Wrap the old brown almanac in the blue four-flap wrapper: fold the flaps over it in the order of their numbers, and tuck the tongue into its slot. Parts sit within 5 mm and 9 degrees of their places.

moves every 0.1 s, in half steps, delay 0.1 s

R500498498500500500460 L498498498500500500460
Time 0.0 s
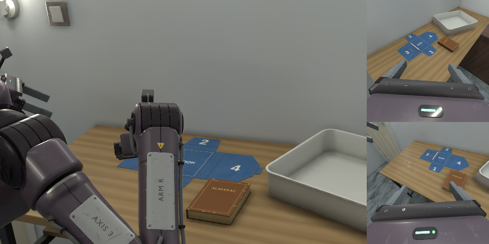C523 R465640534487558581599503514110e475641418 L398631597579557523526502404110e290638564

R512508508496500504460e524474500 L518506494494498502460e492468520
R536522524486504512460e550446510 L550520488486494504460e490428552
R552532530482506516500e554452530 L568530487482492506500
R546528526484504512460 L558526492484492506460
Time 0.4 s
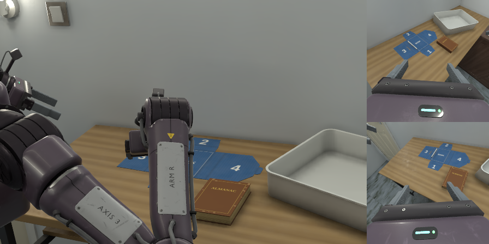C523 R470643538485562577599509512091e480635419 L406634595577560521529496404095e288630569

R530518518488502508460 L538518492488494504460e514432544
R522512512492502508472e520484526 L528512490490494502469e526474532
R520512512492502508500e520480522 L526510490490494500500e542512532
R524514514490504506500e520484526 L528512494490496502500e554538530
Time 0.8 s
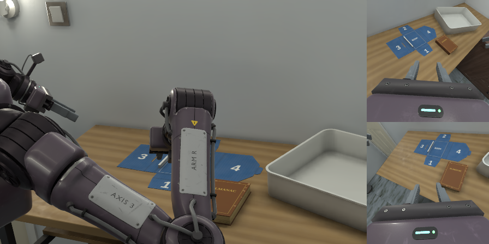C523 R478648542481568571598518509042e487631426 L415639594574564519534488407042e291615580

R534520522488504510500e522488540 L544520492488494504500
R554532534482504516500e530478562 L570532487480490506500e612560541
R568540541476506520500e537470582 L590540481474488508500e624534543
R572542545474508522500e535464592 L596540479474488510500e616504539
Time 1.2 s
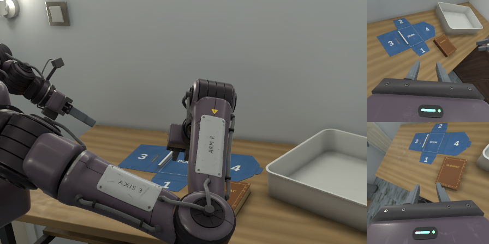C523 R487654549477574563596528503042e492626435 L428645592571569514541477412042e308625588

R566540543474506522500e529458596 L590538477474488510500e606490531
R562536538474506518500e521452600 L582536477476488510500e600498517
R556532536476506516500e513448604 L574534481478490508500e592506505
R546526530482506514500e503454594 L560528486480492506500e570500501
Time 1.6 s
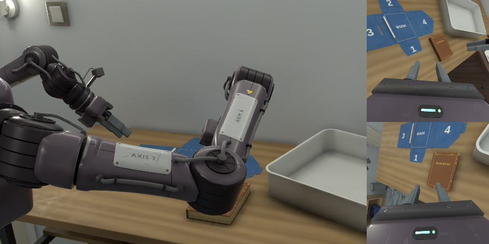C523 R502663560466581548590543491042e498617455 L449654589564576506551464422042e333625595

R538522524486506510500e495460588 L548522488484492504500e554490504
R534522522486504510500e483458598 L544516490486492504500
R528520518486504510500e473456606 L540516490488494502500
R518514512490504506500e471468588 L530512492492496502500
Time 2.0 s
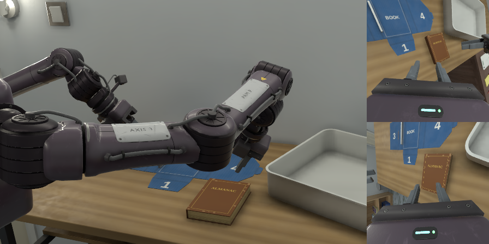C523 R511669566459583539585550483042e497608475 L460659586561579500557457430042e346624596

R508516504492502504500e467476576 L522508494494496502500
R498522500492502506500e461480582 L518506494494496502500
R508510504496504502500e453488580 L518508494494496502500
R514504508498504500500 L520508496494498500500
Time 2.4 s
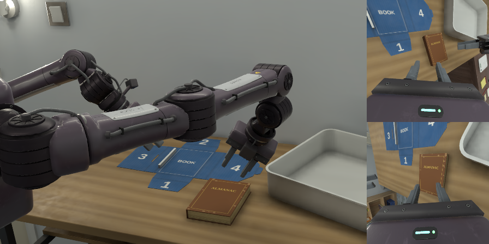C523 R514673568456583535582553478042e490601492 L466661585559580498560454434042e353625595

R508508504494502502500 L520508496494498502500
R504514496492502506500 L520508494492496502500
R504518496494502506500 L522508492492496502500
R500532496490504508500 L534514490490496502500
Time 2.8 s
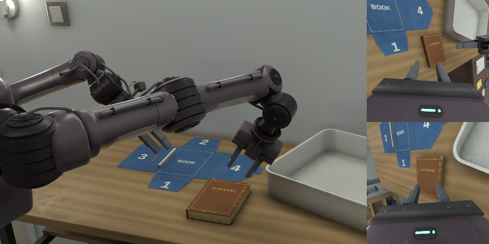C523 R517675570454583532581554475042e484600500 L471664585558581494562451438042e358626593

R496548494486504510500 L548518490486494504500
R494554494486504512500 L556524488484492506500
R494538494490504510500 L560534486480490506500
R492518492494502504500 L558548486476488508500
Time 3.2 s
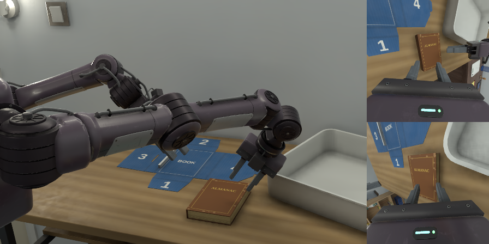C523 R517685569448582524575557467042e481610503 L483669583556582488566447447042e369625590

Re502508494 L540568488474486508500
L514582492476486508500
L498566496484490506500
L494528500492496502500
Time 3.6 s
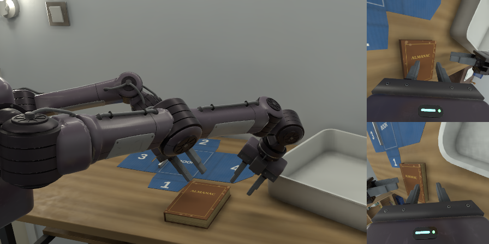C523 R518687569448582523575557466042e481612503 L491685581552582478575443465042e381627582

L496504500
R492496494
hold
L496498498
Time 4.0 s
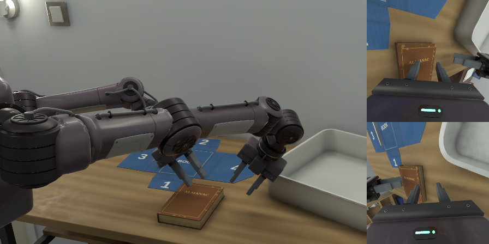C523 R517687569448582523575557466042e481612503 L491687581552582476575443467042e381628581

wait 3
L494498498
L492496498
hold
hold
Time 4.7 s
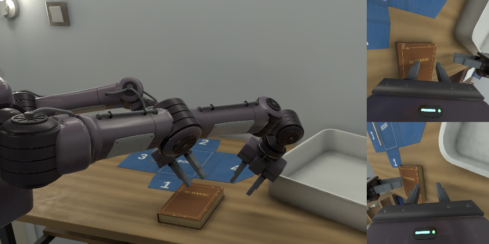C523 R517687569448582523575557466042e481612502 L490687581552582476575443466042e381628581

hold
R468498492502502500500e518464490 L470498496
R440498488e532438476 L442498492
R422492489500500500500e534450464 L428496493
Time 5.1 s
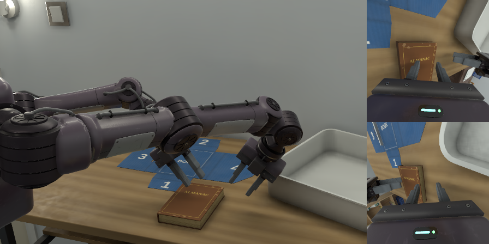C523 R516688569448582524574558466042e483608501 L488687580552582476575443466042e378629583

R414494487498500500500e536470450 L422494493500502498500
R428508489 L436510493
R458536496 L472536492
R476550502 L504546494
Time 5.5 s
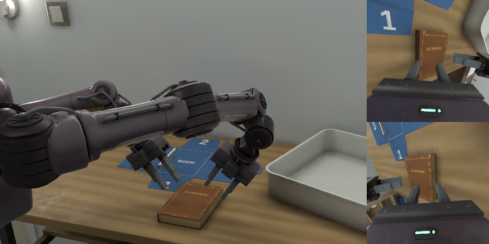C523 R500687567448582525574557466042e492600490 L472687579553582476574442466042e362635587

R480532506 L518530494
R476508510 L522508488
R466498510 L526498482
R468496508 L522494484
